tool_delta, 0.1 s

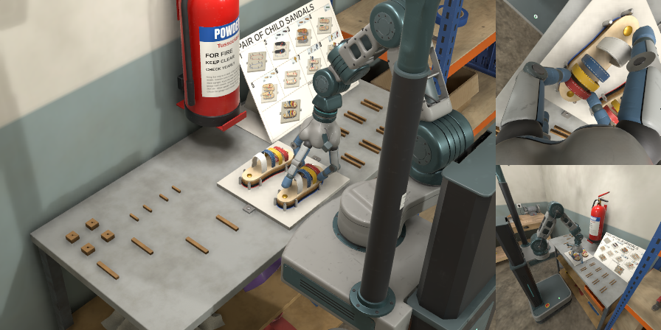R 169 1210 1457, -13 99 -9, -73 -4 68, 44, tips 0 -30 156, 108 0 151, 0 33 157, -101 0 154. Base. Camera 1263, 0 63 77, 100 0 0

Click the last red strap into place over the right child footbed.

R498500517500499500485t500534481i495500503m500449465r502500501 B500500500
